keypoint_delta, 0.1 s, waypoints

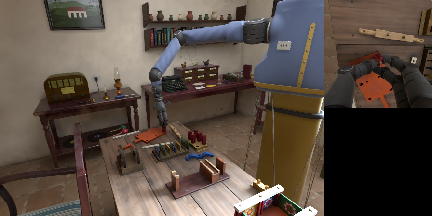R -21 598 1285, 11 99 -10, 36 -13 -93, 0, tips 0 -13 175, 15 19 178, -15 -5 171. Base. Camera 676, -1 34 94, 100 4 0

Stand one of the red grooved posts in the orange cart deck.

R501509501500500502500500502t500521489i500472488m500495497 B500500500
